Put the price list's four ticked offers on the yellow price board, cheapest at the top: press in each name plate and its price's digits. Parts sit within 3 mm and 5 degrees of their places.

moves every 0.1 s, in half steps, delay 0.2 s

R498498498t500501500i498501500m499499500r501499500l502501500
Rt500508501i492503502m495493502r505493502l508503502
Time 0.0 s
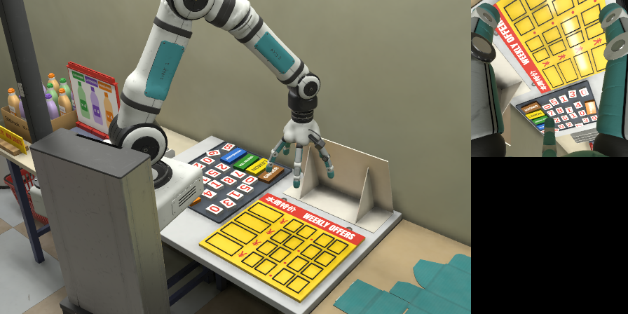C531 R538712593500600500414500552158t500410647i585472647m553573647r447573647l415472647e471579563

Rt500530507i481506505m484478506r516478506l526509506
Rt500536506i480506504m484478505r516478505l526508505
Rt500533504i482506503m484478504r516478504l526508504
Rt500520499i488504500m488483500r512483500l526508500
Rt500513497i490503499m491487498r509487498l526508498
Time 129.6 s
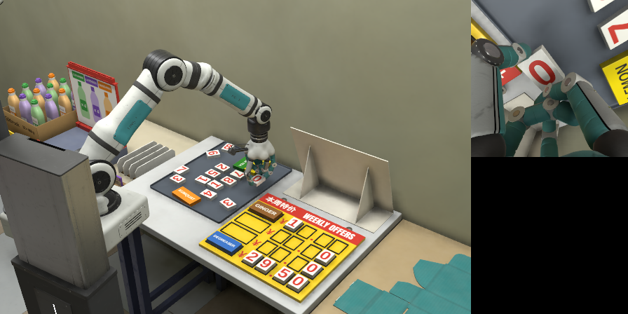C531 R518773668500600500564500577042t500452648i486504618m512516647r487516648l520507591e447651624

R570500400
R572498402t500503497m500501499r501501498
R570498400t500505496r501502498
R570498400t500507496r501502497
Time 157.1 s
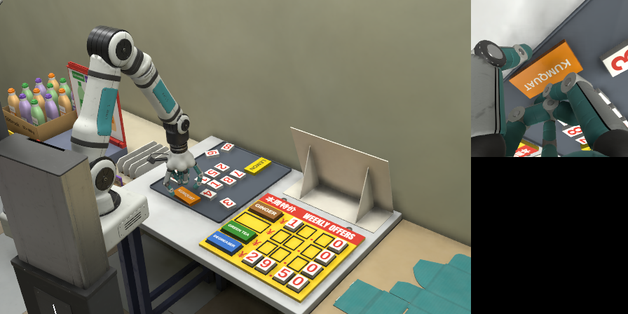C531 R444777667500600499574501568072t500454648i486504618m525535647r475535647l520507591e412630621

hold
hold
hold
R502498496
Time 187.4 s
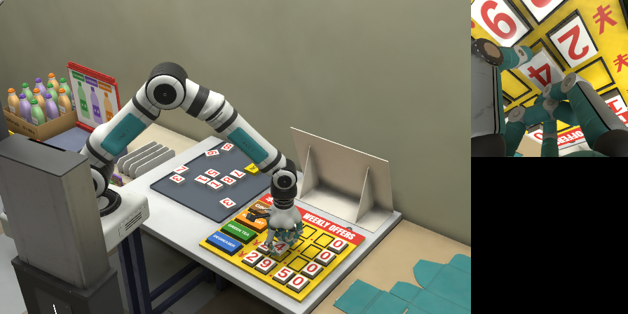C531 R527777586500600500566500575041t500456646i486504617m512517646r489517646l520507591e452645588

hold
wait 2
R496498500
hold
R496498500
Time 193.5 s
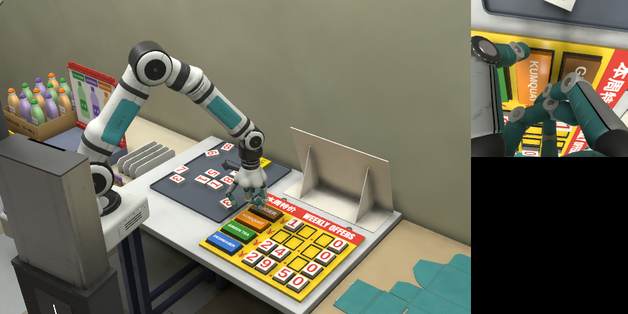C531 R500773640498600497600502491052t500451646i486504617m515522647r484522646l520507591e437638611

R458498615502558498500
R459498611502552498500
R461498605502546498500
R467500590504536500500
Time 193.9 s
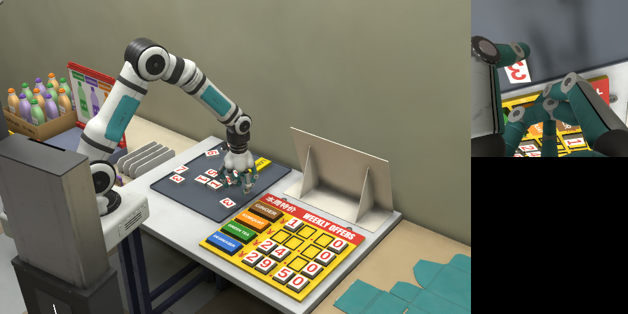C531 R492773665499600498587500451052t500451646i486504617m515522647r484522646l520507591e434639622

R472504575504528500500
R481514550502520500500
R489522529502512500500
R495516513
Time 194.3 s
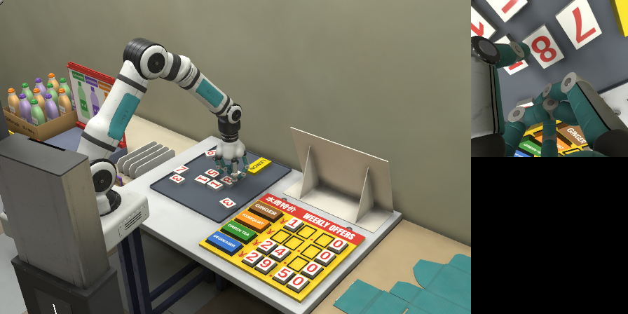C531 R486776682500600499574500433052t500451646i486504617m515522647r484522646l520507591e432643630

hold
R500498498500500500500
hold
hold
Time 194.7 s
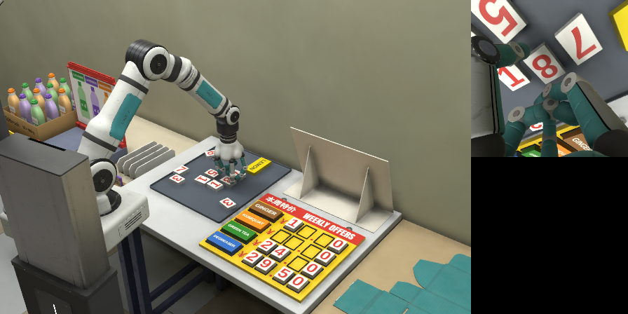C531 R485777683500600500573500432052t500451646i486504617m515522647r484522646l520507591e433644631

hold
hold
hold
R502498496
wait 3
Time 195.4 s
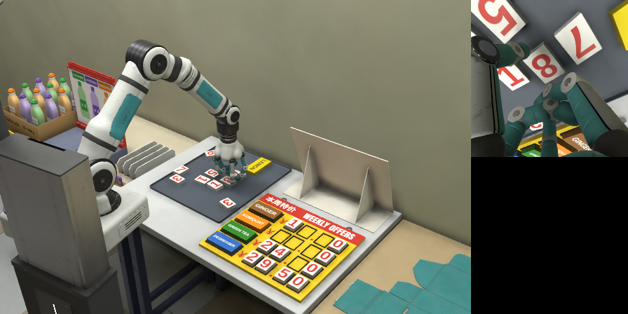C531 R486777683500600500573500432052t500451646i486504617m515522647r484522646l520507591e433644631

R500508498
R500518500
R500524500
R498524498
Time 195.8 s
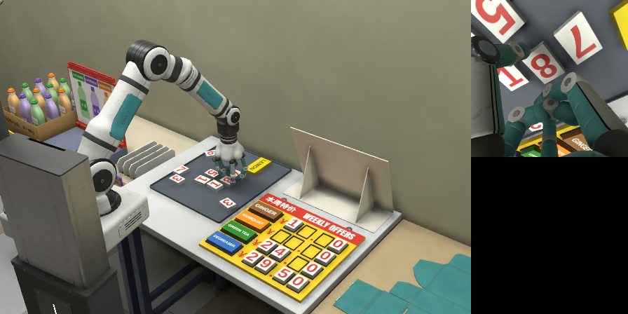C531 R486779683500600500573500432052t500451646i486504617m515522647r484522646l520507591e434645632

R498514498
hold
R500498498
hold
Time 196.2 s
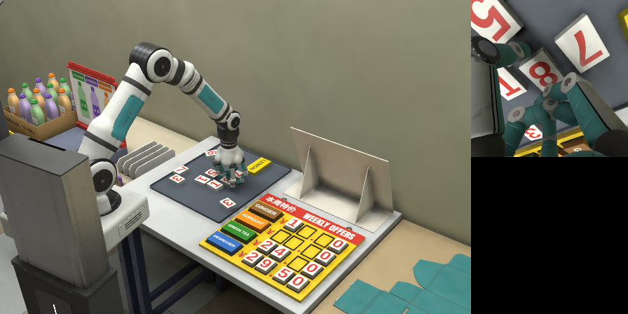C531 R485783683500600500573500432052t500451646i486504617m515522647r484522646l520507591e435647633

Rt500504500m497495500r504495500
hold
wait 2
Rt500503500m498497499r502497500
Rt500505500m497496499r502496500
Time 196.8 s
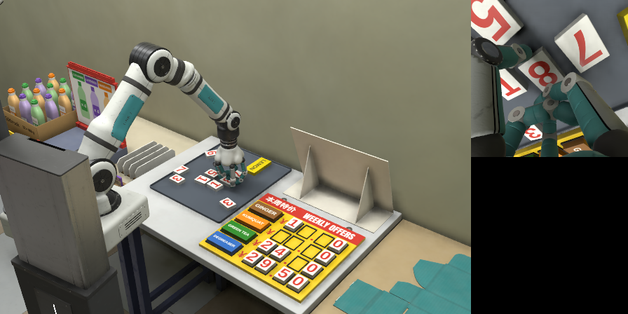C531 R486783683500600500573500432043t500454647i486504617m513517647r488517647l520507591e435647633

Rt500508499m496494498r503495499
Rt500509498m496494498r503494498
Rt500510497m496493497r503494497
Rt500511496r503493496
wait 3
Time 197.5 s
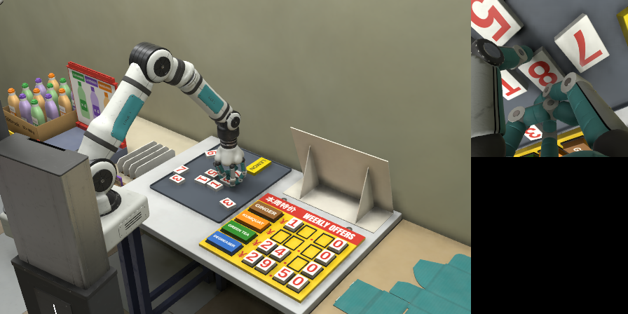C531 R486783683500600500573500432041t500456646i486504617m512517647r488517647l520507591e435647633

R503472494502498500500
R508446483502492500500
R523448449500482500500
R540470417500472500500
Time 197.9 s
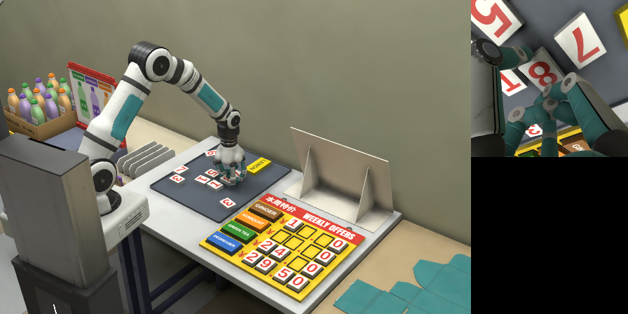C531 R486777682500600501575500434041t500456646i486504617m512517647r488517647l520507591e433644630

R553486396500464500500
R559494387500456500500
R558500385500452498500
R556500385500448498500
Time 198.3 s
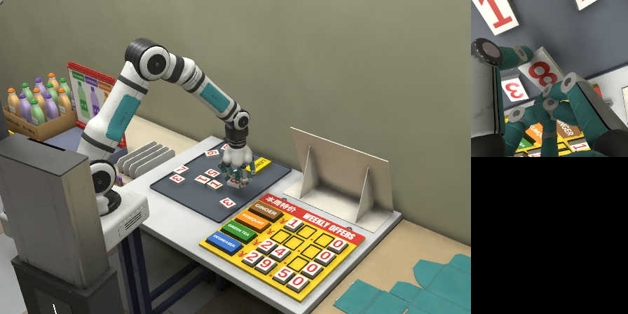C531 R498773658500600501591501459041t500456646i486504617m512517647r488517647l520507591e436640620

R554500386498446498500
R556498385498444498500
R556498385498442498500
R556500385500442498500
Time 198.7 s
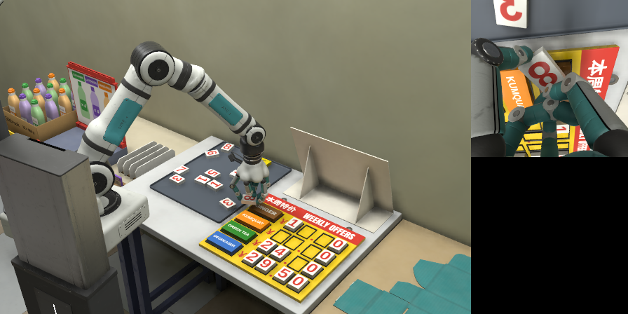C531 R508773637501600501600500493041t500456646i486504617m512517647r488517647l520507591e441639609

R556500385500444498500
R556498385498444498500
R555498388498446498500
R555500388498448498500
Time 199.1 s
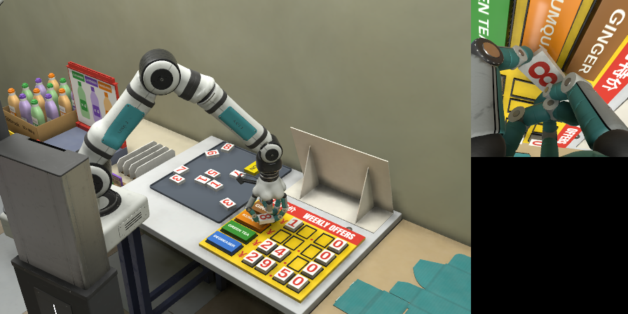C531 R521774612501600502594499534041t500456646i486504617m512517647r488517647l520507591e446641599

R555498390498452498500
R549498396498458498500
R543500411500466498500
R536504424500474498500
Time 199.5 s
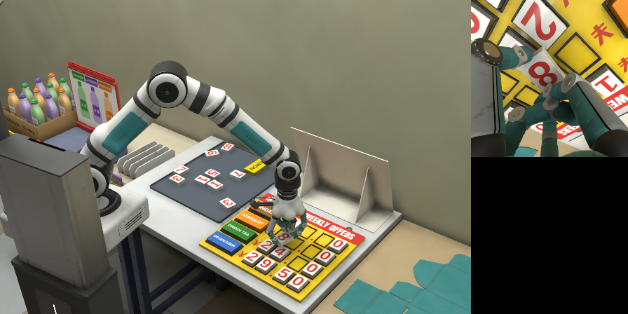C531 R532774589501600501577498564041t500456646i486504617m512517647r488517647l520507591e453646589

R526512443498482498500
R516516462498488498500
R508510483
R502502496500498498500
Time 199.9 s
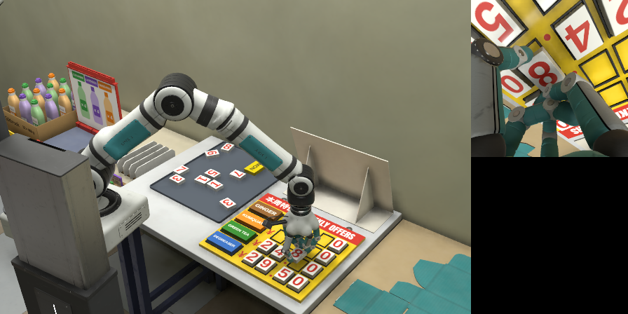C531 R538776576501600501566498575041t500456646i486504617m512517647r488517647l520507591e457651583

R498498500
hold
hold
hold
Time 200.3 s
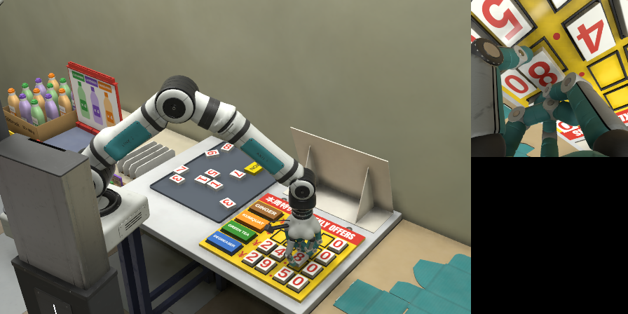C531 R539777575502600501565498576041t500456646i486504617m512517647r488517647l520507591e457652582

R496498502
hold
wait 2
R498504500502500502500
R496510500
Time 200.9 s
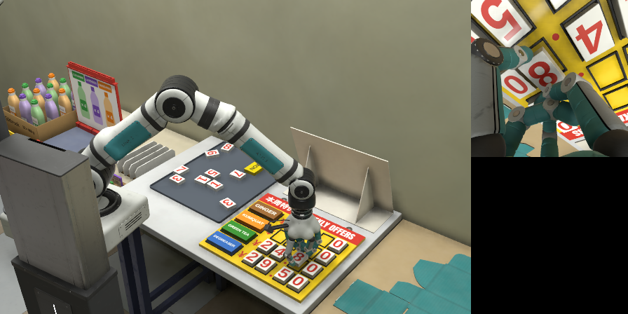C531 R539777576502600501565498576041t500456646i486504617m512517647r488517647l520507591e457652583

R496512500
R496510500
R498506500
R498502500
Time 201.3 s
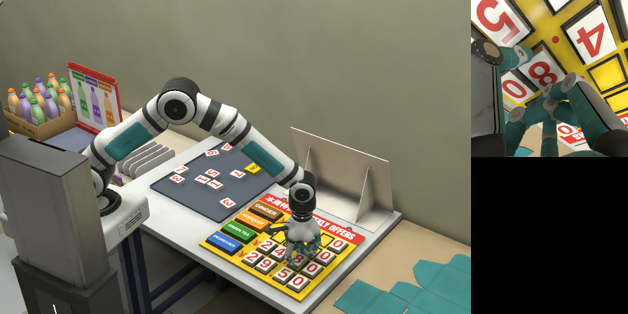C531 R538780576501600502565498576041t500456646i486504617m512517647r488517647l520507591e458653582

hold
hold
Rt500493500m504506500r496506500
Rt500489500m507509500r494509500
Rt500486499m507510499r493510499
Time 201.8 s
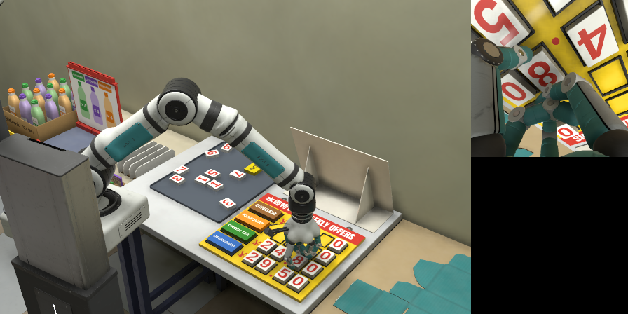C531 R538780576501600502565498576045t500453646i486504617m512518647r487518647l520507591e459653582

Rt500495500m504505500r496505500
Rt500499500m499499500r501499500
Rt500504502m497496501r503496501
Rt500509501m497496500
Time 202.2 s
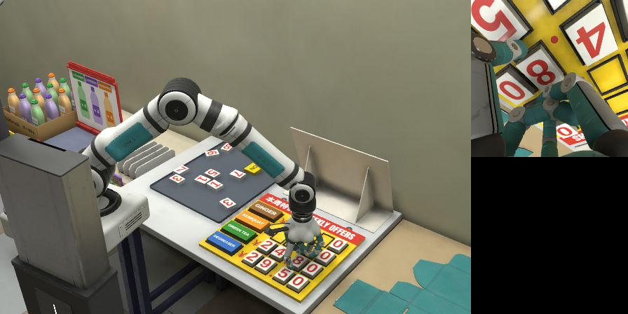C531 R539780576501600502565497576060t500448645i486504617m517525647r482525647l520507591e459653582

Rt500511501m498497500r502497500
Rt500504500
Rt500498500m500499500
Rt500495498
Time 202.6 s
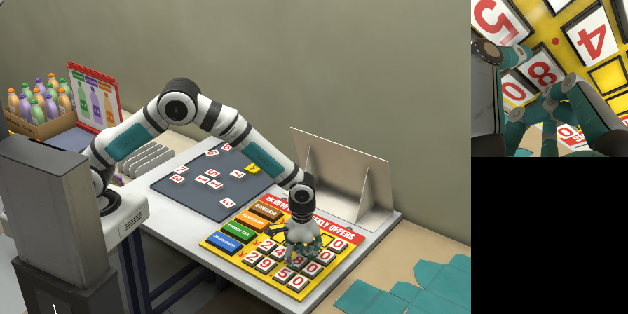C531 R538780575501600502565498576048t500455647i486504617m514521647r485521647l520507591e459653582

Rt500493497
R498494500t500496499
R498476500496500502500t500499501r499500500
R496460496493500507500t500502502
R479468476491498507500
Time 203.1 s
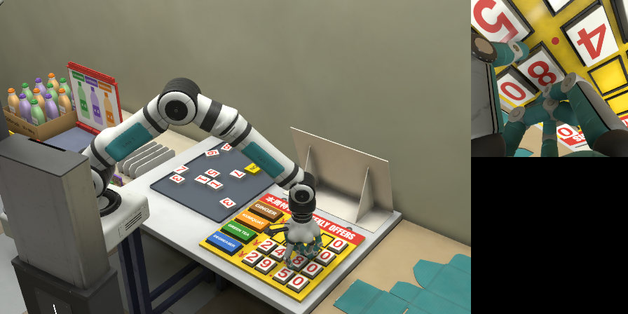C531 R538779576501600502565498576052t500449645i486504617m515521647r485521647l520507591e458653583

R463490458493500507500m501500500
R468512465494500505500
R486526485
R496536498
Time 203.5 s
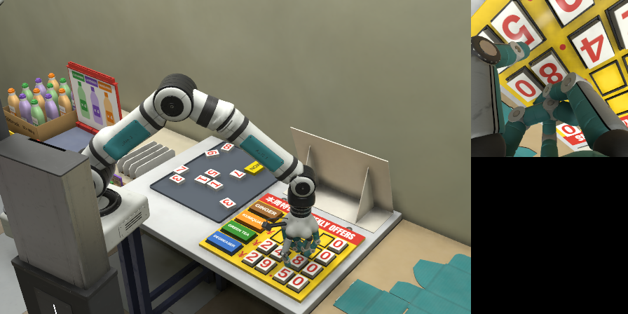C531 R533775570496600497565505576051t500451647i486504617m515521647r484521647l520507591e456650581

R496542500m500501500r500501500
R494542499m499505501r499505502
R492534497m498511504r498510504
R492502497t500501500m495515505r499514506
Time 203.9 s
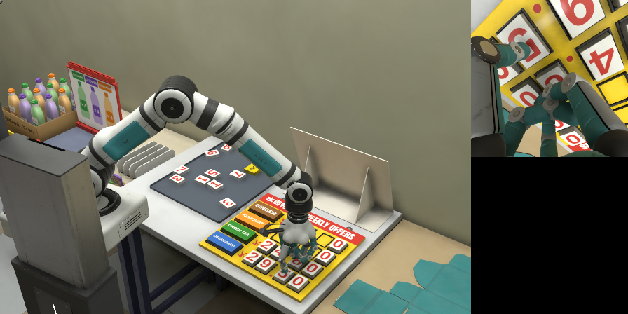C531 R534778570498600496565504576047t500451647i486504617m517516643r485516644l520507591e457652581

R492474497t500501500m492515505r500516506
R496472498m493514504r502515505
R498480500t500499500m501500501r500502501
R498492502m505492499r499493498
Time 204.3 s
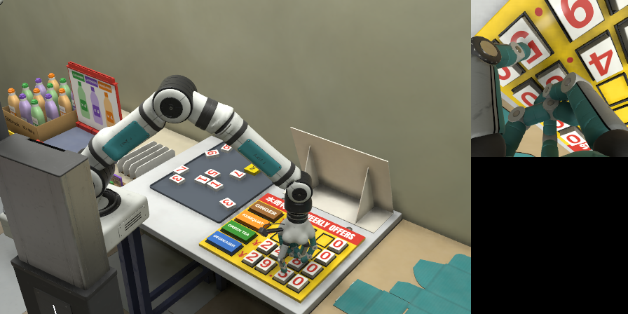C531 R533775569496600496565506576059t500452646i486504617m511530648r485529649l520507591e455650581

Rm506490498r499490497
R498498500m503492498r500492497
hold
R489498513
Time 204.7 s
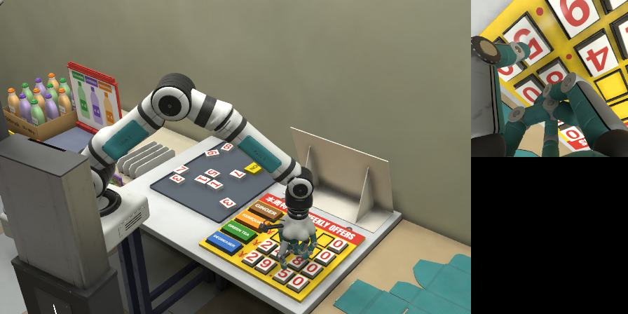C531 R533774569495600496565506576055t500451646i486504617m515524648r484525648l520507591e455650582

R476496539m500499500r500499500
R461494564502502498500r500499500
R451494586
R442496599
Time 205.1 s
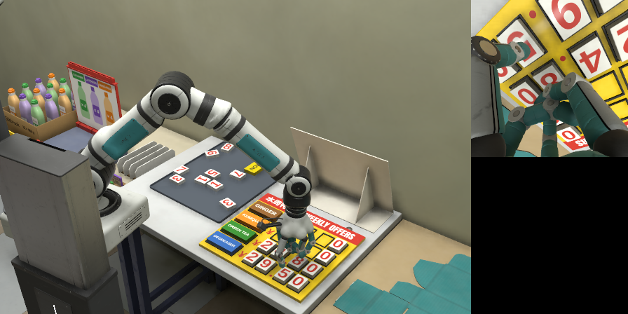C531 R529774577496600496565506576052t500451646i486504617m515521647r485522647l520507591e453646585

R437498607500504500500
R435498609502504500500
R435498609502504498500
R435498609502504498500
